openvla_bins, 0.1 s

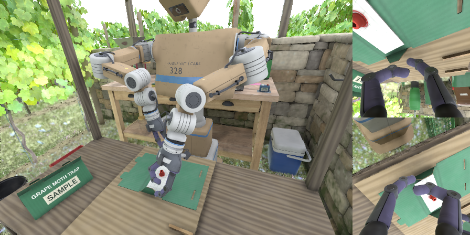R -51 134 697, 28 90 32, 63 8 -77, 0, tips 0 2 145, 0 11 108. L -56 231 498, -30 94 18, 66 34 -67, 0, tips 0 -2 145, 0 -11 108. Base. Camera 469, -6 -90 -43

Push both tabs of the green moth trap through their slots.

114 129 127 127 115 127 0 128 128 128 128 128 128 145 126 128 137 118 120 0 128 128 128 128 128 128 128 128 128
